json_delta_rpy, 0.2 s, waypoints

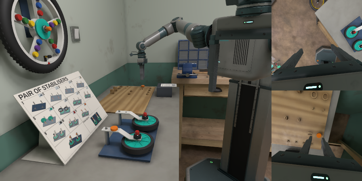R 184 -724 97, 0 1 -100, -70 -72 -1, 42. L 562 299 305, 0 0 -100, 26 -97 0, 128. Base. Camera 978 519 442, -48 -83 -29, -86 51 -4

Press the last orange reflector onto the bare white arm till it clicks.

{"right": {"position": {"x": -9.0, "y": -10.6, "z": -26.0}, "rotation": {"roll": -0.4, "pitch": -0.1, "yaw": 0.0}}, "left": {"position": {"x": 0.4, "y": -0.1, "z": -0.2}, "rotation": {"roll": 0.1, "pitch": 0.0, "yaw": -0.2}}, "base": {"forward": 0.2, "left": -0.1, "turn_left": 0.0}}
